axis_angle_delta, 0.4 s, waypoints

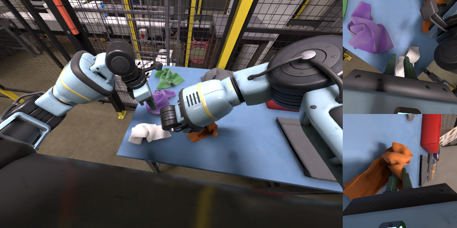R 473 -112 65, 37 -75 -55, 25 -49 84, 13. L 475 131 142, 9 -26 -96, -88 -47 4, 22. Base. Head 8 54. Camera 186 10 501, 57 9 -81, 15 -99 0

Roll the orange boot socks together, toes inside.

right position: -0.6 1.2 -1.0; rotation: 0.17 0.27 0.95 2.1; gripper: 0.8
left position: 0.0 0.0 0.0
head: -0.1 0.0
